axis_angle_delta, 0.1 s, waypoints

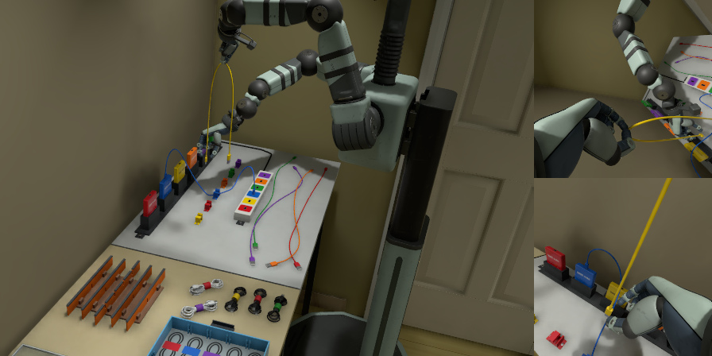R 572 37 150, -5 46 -89, 99 11 0, 13, tips 13 21 104, 13 57 105, 5 37 62, -8 34 56. L 526 48 469, 33 4 -94, -13 99 0, 0, tips 15 -33 91, 16 -44 92, 6 -38 53, -8 -36 47. Base. Camera -150 1527 945, 28 -84 -46, -93 -37 10

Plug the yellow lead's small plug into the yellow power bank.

right position: -0.1 1.0 -0.4; rotation: -0.50 0.14 0.85 0.9; gripper: 1.4; thumb: 0.0 0.0 0.0; index: 0.0 0.0 0.0; middle: 0.0 0.1 0.0; ring: 0.0 0.0 -0.1
left position: 0.0 -0.1 0.0; rotation: -0.72 0.40 0.57 0.3; thumb: 0.1 -0.7 -0.4; index: 0.1 0.7 -0.4; middle: 0.0 0.1 0.1; ring: 0.0 0.1 0.1
base: -0.1 0.0 0.0
